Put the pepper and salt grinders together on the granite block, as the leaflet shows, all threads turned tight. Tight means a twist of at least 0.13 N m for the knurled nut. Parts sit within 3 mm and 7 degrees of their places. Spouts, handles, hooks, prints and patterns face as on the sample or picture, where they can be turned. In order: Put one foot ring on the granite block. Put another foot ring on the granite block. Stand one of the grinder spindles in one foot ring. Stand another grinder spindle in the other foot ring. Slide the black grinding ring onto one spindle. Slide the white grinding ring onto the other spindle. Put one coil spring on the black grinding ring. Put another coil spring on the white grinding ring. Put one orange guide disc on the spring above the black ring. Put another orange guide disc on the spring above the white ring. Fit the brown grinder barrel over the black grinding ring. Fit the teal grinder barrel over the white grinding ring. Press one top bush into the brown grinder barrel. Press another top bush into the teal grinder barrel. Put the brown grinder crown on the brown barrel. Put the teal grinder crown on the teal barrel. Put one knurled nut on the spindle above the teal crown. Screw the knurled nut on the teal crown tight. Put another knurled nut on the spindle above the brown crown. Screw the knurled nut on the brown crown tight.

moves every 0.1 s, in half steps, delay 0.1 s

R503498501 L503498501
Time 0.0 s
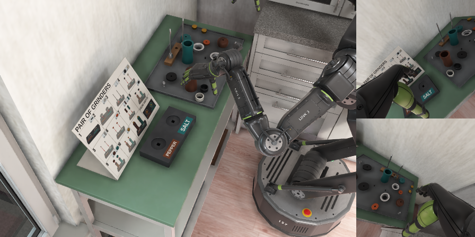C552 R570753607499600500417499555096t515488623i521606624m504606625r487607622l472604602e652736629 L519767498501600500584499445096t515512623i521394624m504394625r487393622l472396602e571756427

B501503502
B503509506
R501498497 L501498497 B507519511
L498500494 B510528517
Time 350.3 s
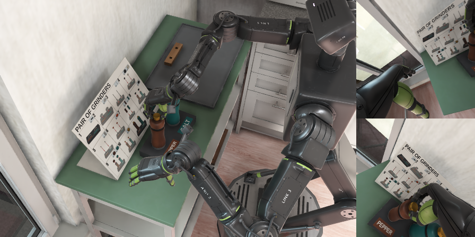C552 R477773468499600501408498539020t515529624i524563625m506563626r490541557l479540552e539721528 L478767400501600500597499476096t515512623i521394624m504394625r487393622l472396602e551756351

R504496500500564500500t500506499m500496499r500502500l500501500
R506496502500544500500t501506499r500501500
R504496504500522500500r500500501l500500501
Ri500498499
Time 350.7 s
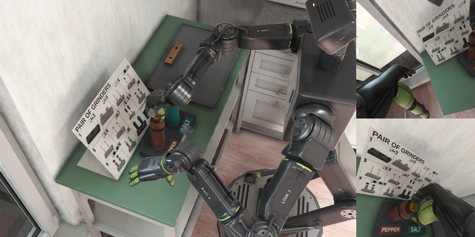C552 R477773468499600501433499574020t514528624i524564625m507564626r490542557l478541551e538723514 L478767400501600500597499476096t515512623i521394624m504394625r487393622l472396602e551756351

Rt501505498r500500501l501499501
R504496500500500500500t501504499m500497499r500500501l501499501
Rt501503499i500499500
R504496502500498500500t500501500m500499500l500501500
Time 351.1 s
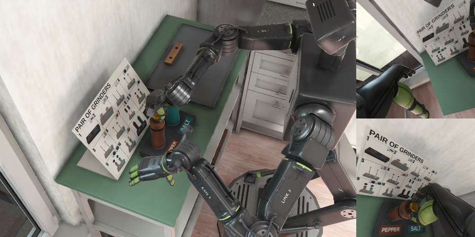C552 R477773468500600501433499575021t515528624i524564625m507564626r490542558l479540553e538723513 L478767400501600500597499476096t515512623i521394624m504394625r487393622l472396602e551756351

R502498504500492500500t500499500i500501500m500501500r500500499
R502496504500472500500t500497500i500503500m500503500
R502494504500452500500t500495500i500505500m500505500
R502494504500432500500t500496500i500505500m500507499r500499503l500498502e502488564
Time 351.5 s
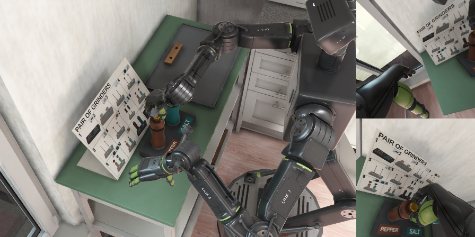C552 R477772468499600502423498564025t515525624i524566625m507566626r490542558l478541553e538723516 L478767400501600500597499476096t515512623i521394624m504394625r487393622l472396602e551756351

R504496504500416498500t500498500m500505499r500499505l500498504
R504496504500408498500m500502499r500499503l500500503
R502498502500408498500r500500502l500500503
R502500502500408498500r500500502e514510562
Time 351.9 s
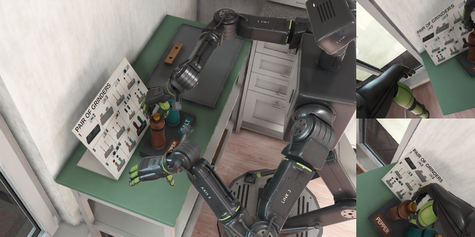C552 R477772469499600502400499506033t515523624i524570625m507571625r490541562l478540556e540722532 L478767400501600500597499476096t515512623i521394624m504394625r487393622l472396602e550756351

R502498502498408498500
R502498502498414500500r500500502l501500502e511508536
R502500502498418500500r500500502
R502496502498420498500
